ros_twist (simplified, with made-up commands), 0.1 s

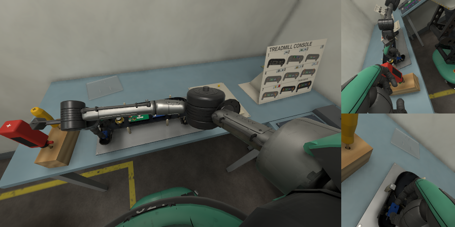R 429 173 63, -13 2 -99, 99 -4 -13, 9, tips 15 29 124, 16 61 125, 7 45 63, -10 43 56, -22 42 51. L 342 460 222, -1 0 -100, -26 97 0, 16, tips 17 -25 107, 17 -68 108, 6 -43 74, -10 -41 66, -21 -39 59. Base. Head -15 47. Camera 117 -20 515, 59 -18 -79, -25 -97 2

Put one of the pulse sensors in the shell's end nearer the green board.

right_twist: {linear: {x: 0.008, y: 0.003, z: 0.004}, angular: {x: 0.04, y: 0.19, z: -0.01}}
right_gripper: {position: 0.000}
right_thumb: {thumb_x: 0.000, thumb_y: 0.000, thumb_z: 0.000}
right_index: {index_x: 0.000, index_y: 0.000, index_z: 0.000}
right_middle: {middle_x: 0.000, middle_y: 0.000, middle_z: 0.000}
right_ring: {ring_x: 0.000, ring_y: 0.000, ring_z: 0.000}
right_little: {little_x: 0.000, little_y: 0.000, little_z: 0.000}
left_twist: {linear: {x: 0.000, y: 0.000, z: 0.000}, angular: {x: 0.00, y: 0.00, z: 0.00}}
left_gripper: {position: 0.015}
left_thumb: {thumb_x: 0.000, thumb_y: 0.000, thumb_z: 0.000}
left_index: {index_x: 0.000, index_y: 0.000, index_z: 0.000}
left_middle: {middle_x: 0.000, middle_y: 0.000, middle_z: 0.000}
left_ring: {ring_x: 0.000, ring_y: 0.000, ring_z: 0.000}
left_little: {little_x: 0.000, little_y: 0.000, little_z: 0.000}
cmd_vel: {linear: {x: 0.000, y: 0.000}, angular: {z: 0.00}}
head: {pan: 0.00, tilt: 0.00}
